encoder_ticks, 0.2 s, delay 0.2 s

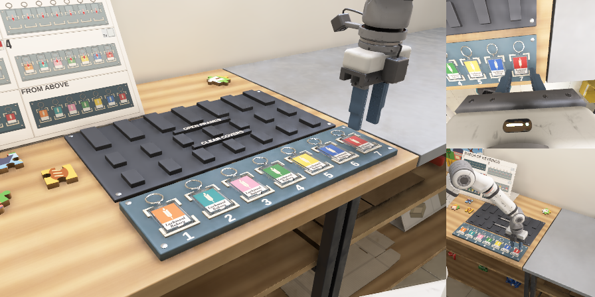R joints 22 38 107 0 35 -43, 541 -192 46, 0 0 -100, 36 -93 0, 38. Torso joints 483. Camera 0 197 317, 85 -23 -47, -24 -97 2
2296,2479,3268,2048,2446,1557,38,483

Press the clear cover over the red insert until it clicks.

2332,2406,3236,2048,2549,1521,92,483
